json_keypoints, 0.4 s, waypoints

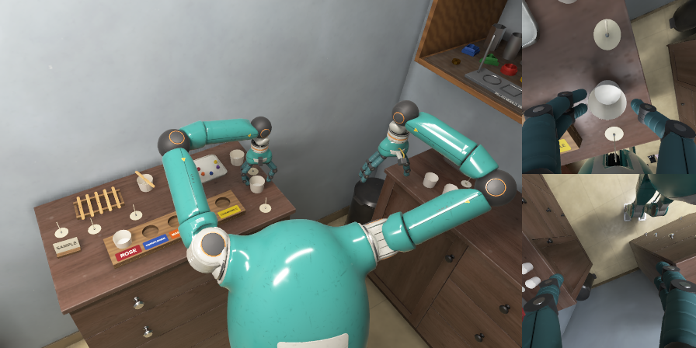R 283 -336 209, 0 0 -100, 0 100 0, 126, tips 0 -75 146, 12 74 147, -12 74 147. L 468 39 49, 0 1 -100, -3 -100 -1, 62, tips 0 40 145, 12 -39 147, -12 -39 147. Base. Camera -595 227 1099, 71 -13 -69, -15 -99 4
{"right": {"points": [283.0, -336.2, 329.4, 283.1, -409.3, 209.5, 282.9, -263.2, 209.4], "thumb": [0.0, -74.9, 145.6], "index": [11.5, 73.6, 146.7], "middle": [-11.5, 73.6, 146.7]}, "left": {"points": [468.0, 38.7, 169.1, 466.6, -1.4, 48.9, 469.3, 80.1, 49.3], "thumb": [0.0, 39.8, 145.2], "index": [11.5, -38.9, 146.7], "middle": [-11.5, -38.7, 146.9]}, "base": [0.0, 0.0, 0.000]}

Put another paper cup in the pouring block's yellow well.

{"right": {"points": [283.0, -336.1, 329.5, 283.1, -409.3, 209.6, 282.9, -263.2, 209.5]}, "left": {"points": [468.1, 38.9, 160.6, 466.8, 2.7, 40.5, 469.2, 76.3, 40.8], "thumb": [0.0, 35.5, 145.2], "index": [11.5, -35.9, 146.7], "middle": [-11.5, -34.3, 146.5]}, "base": [-0.1, 0.1, 0.000]}
